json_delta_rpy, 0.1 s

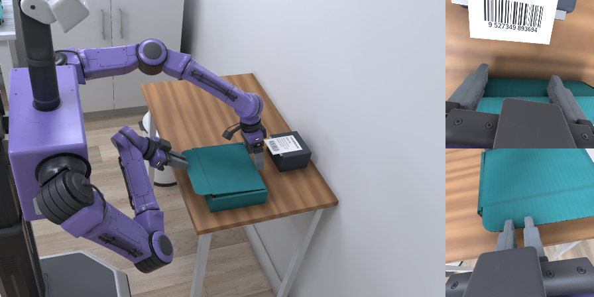R 422 39 82, 83 1 -55, 2 -100 0, 16. L 679 47 50, 20 -20 -96, -3 -98 20, 90. Base. Camera 94 -995 1151, 30 68 -67, 95 -29 13

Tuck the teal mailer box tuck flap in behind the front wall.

{"right": {"position": {"x": 0.5, "y": 0.0, "z": -2.4}, "rotation": {"roll": 0.1, "pitch": 0.5, "yaw": -0.2}}}
